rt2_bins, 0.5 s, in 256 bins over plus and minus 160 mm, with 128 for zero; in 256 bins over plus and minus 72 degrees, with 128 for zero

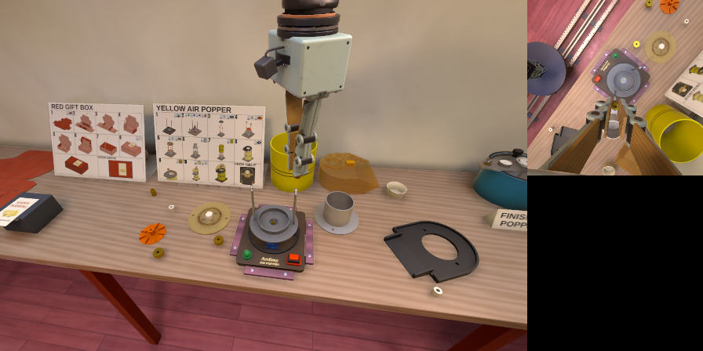R 618 346 251, 0 0 -100, 87 50 0, 13. Base. Camera 202 349 545, 77 13 -62, 14 -99 -3

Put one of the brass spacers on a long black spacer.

0 128 129 101 128 128 128 255 128 128 128
